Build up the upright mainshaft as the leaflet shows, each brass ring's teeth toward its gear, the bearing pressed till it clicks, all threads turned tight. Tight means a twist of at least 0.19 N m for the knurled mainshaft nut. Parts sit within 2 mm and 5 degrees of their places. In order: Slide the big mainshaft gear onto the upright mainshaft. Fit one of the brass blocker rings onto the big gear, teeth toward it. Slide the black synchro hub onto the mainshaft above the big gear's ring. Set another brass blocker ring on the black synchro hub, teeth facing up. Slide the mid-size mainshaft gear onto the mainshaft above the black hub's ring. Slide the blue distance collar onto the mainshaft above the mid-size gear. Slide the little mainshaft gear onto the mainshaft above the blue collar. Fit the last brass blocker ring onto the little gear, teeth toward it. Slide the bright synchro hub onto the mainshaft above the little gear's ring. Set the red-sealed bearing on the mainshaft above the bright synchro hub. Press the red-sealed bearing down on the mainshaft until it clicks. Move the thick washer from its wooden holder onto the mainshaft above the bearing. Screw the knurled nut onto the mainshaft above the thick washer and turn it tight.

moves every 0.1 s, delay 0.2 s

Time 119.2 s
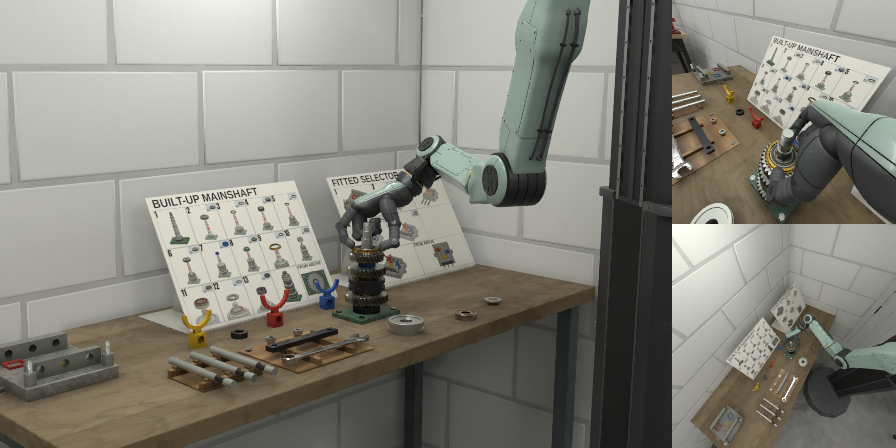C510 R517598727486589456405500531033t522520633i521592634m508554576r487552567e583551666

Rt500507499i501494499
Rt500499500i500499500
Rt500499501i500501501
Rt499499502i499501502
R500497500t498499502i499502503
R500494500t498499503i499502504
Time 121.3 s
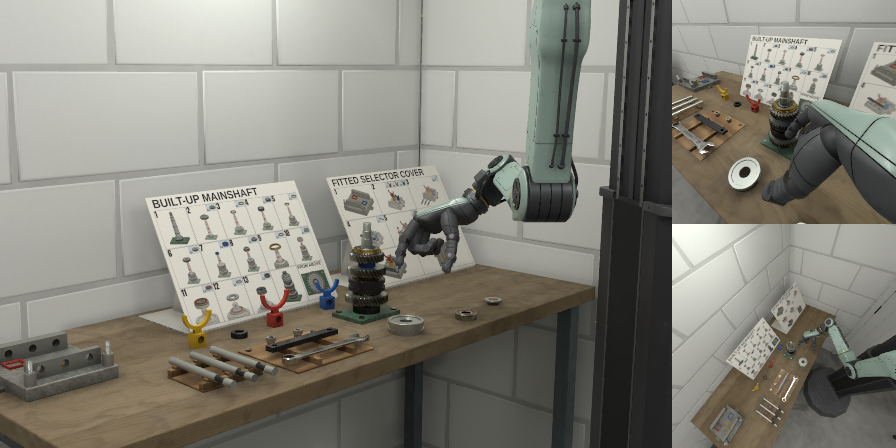C510 R547605717470582452415500553061t519502649i519611650m508553590r487548580e593556649

R493517485500501500500
R496509493
hold
hold
R500499500
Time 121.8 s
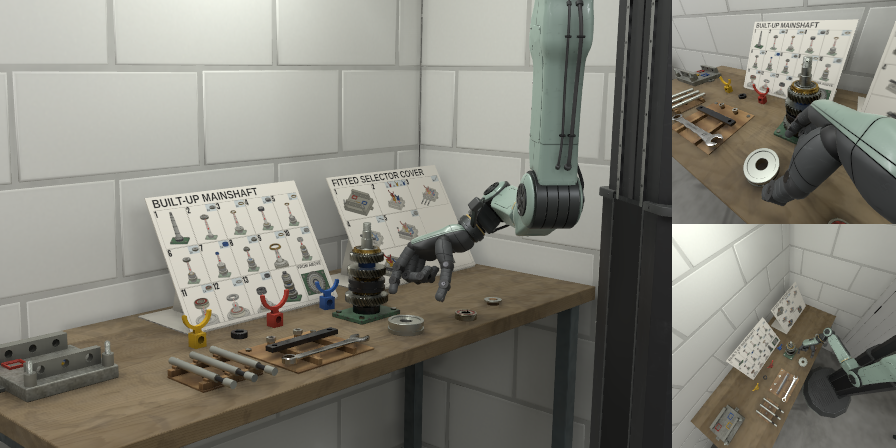C510 R543615708469582452416500555061t519502649i519611650m508553590r487548580e593557638

R499501498
R495507492
R491514485
R489521481
R489525481
R492524488
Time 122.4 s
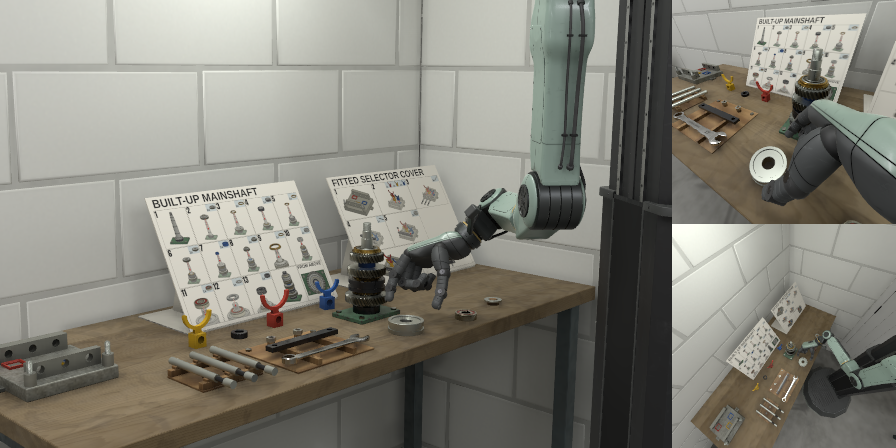C510 R540621702469582452416501554061t519502649i519611650m508553590r487548580e593557634

R497519495
R499511499
hold
hold
hold
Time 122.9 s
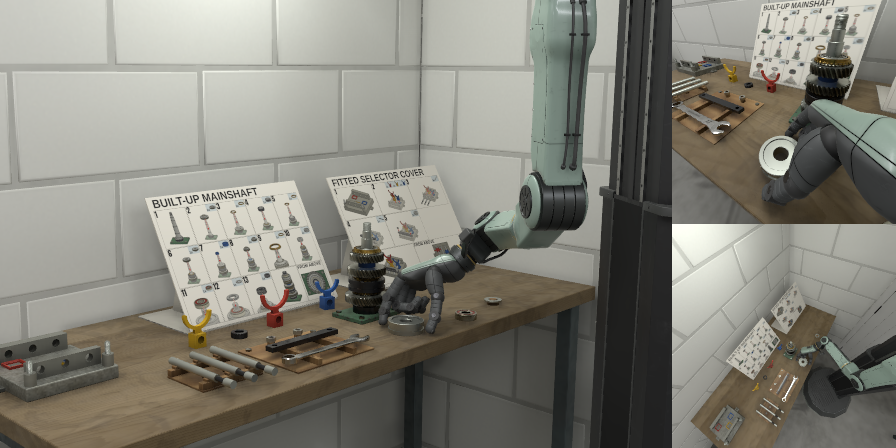C510 R537629699469582452416500555061t519502649i519611650m508553590r487548580e594557633

Rt500503500i500496500
Rt500505500i500495500
Rt500505500i500495500
Rt500505500i500495500
Rt500505500i500495499
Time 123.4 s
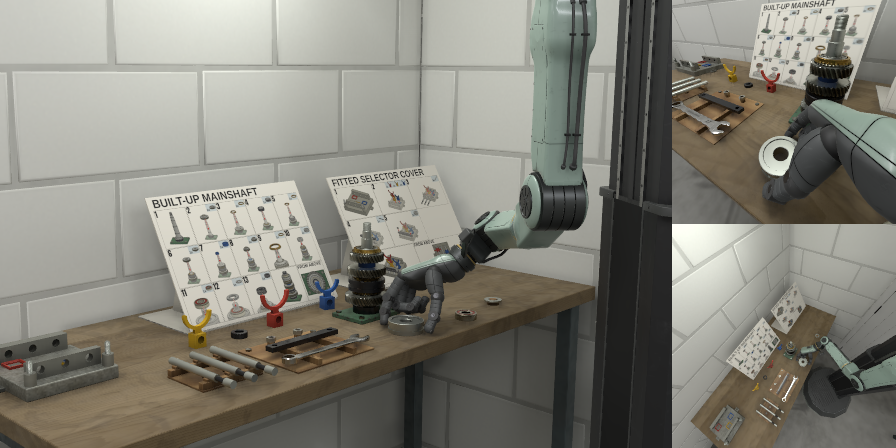C510 R537629699469582452416500555055t519505649i519607650m508553590r487548580e594557633

Rt500504499i500495496
Rt500504496i500494492
Rt500505493i500499499
Rt501505499i501496502
Rt500510503i501490503m500500497r500500497
